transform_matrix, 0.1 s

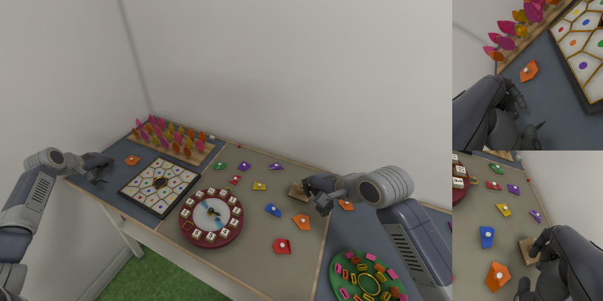R 505 -200 887, 0 1 -100, 91 42 0, 18, tips 16 24 106, 17 70 108, 6 43 74, -10 40 66, -21 39 60. L 576 522 821, 10 16 -98, -98 21 -7, 14, tips 17 -26 106, 17 -68 108, 7 -43 74, -10 -40 66, -21 -39 60. Base. Camera 116 -13 1413, 74 12 -66, 14 -99 -2
right matrix: -0.419 0.908 0.001 0.505 0.908 0.419 0.005 -0.200 0.004 0.003 -1.000 0.887; gripper: 0.018; thumb: 0.016 0.024 0.106; index: 0.017 0.070 0.108; middle: 0.006 0.043 0.074; ring: -0.010 0.040 0.066; little: -0.021 0.039 0.060
left matrix: -0.193 -0.976 0.102 0.576 -0.964 0.208 0.163 0.522 -0.180 -0.067 -0.981 0.821; gripper: 0.014; thumb: 0.017 -0.026 0.106; index: 0.017 -0.068 0.108; middle: 0.007 -0.043 0.074; ring: -0.010 -0.040 0.066; little: -0.021 -0.039 0.060
base: 0.000 0.000 0.000

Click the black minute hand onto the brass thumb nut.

right gripper: 0.019; index: 0.018 0.071 0.108; middle: 0.006 0.044 0.073
left matrix: -0.172 -0.980 0.103 0.585 -0.964 0.189 0.187 0.562 -0.203 -0.067 -0.977 0.813; index: 0.017 -0.067 0.107; middle: 0.007 -0.043 0.073
